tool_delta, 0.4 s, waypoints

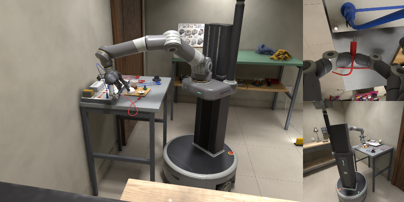R -213 548 1367, 23 97 6, 29 -13 95, 4, tips 0 -15 158, 30 95 176, 0 12 160, -30 95 176. Base. Camera 1396, 0 39 92, 100 1 0

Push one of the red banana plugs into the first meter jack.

R500501497500493499496t500509495i500500500m500487493r500500500 B500500500
